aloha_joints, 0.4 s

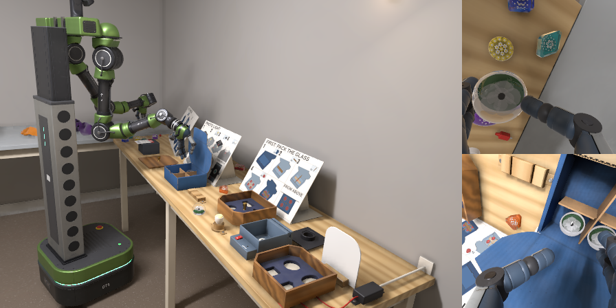R joints 51 -12 125 -29 -51 -140, 324 -604 181, 24 -43 -87, -9 89 -46, 50, tips 0 8 136, 12 75 146, -12 75 146. L joints 0 24 76 -60 -99 -97, 603 357 129, -3 32 -95, -7 94 32, 48, tips 0 -10 133, 12 -75 146, -12 -76 146. Torso joints 638. Base. Camera -796 -1940 714, 69 66 -29, 70 -71 6
[-0.002, 0.423, 1.332, -1.040, -1.733, -1.689, 0.38, 0.000, -0.010, 0.133, 0.012, -0.075, 0.146, -0.012, -0.076, 0.146, 0.891, -0.208, 2.180, -0.507, -0.883, -2.448, 0.40, 0.000, 0.008, 0.136, 0.012, 0.075, 0.146, -0.012, 0.075, 0.146, 0.638, 0.000, 0.000, 0.000]

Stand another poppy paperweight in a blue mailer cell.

[-0.248, 0.302, 1.525, -1.106, -1.709, -1.814, 0.27, 0.000, -0.022, 0.122, 0.012, -0.058, 0.151, -0.012, -0.060, 0.150, 0.891, -0.208, 2.179, -0.507, -0.883, -2.448, 0.40, 0.000, 0.007, 0.136, 0.012, 0.075, 0.146, -0.012, 0.075, 0.146, 0.638, 0.000, 0.000, 0.000]
